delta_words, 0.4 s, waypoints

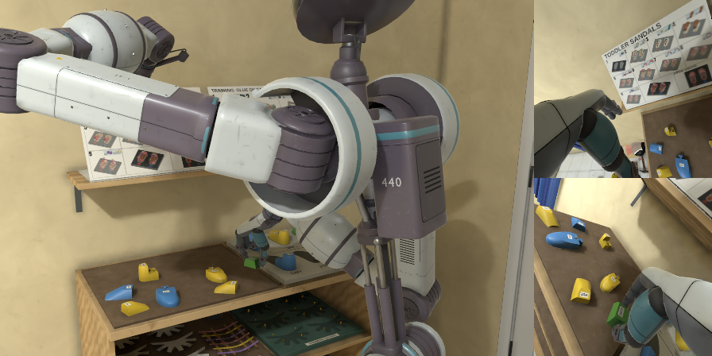R -42 601 1520, 7 98 16, -83 -3 55, 22, tips 22 27 153, 23 85 154, 9 54 82. L -349 168 1349, 0 100 0, 77 0 -64, 119, tips 22 14 152, 30 -130 154, 6 -130 154. Camera 688, 0 22 98, 100 0 0

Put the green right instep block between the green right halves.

R right 83 up 13 away 66 ccw 18 close 15t501517496i502484496m500501497 L right 1 down 1 away 1
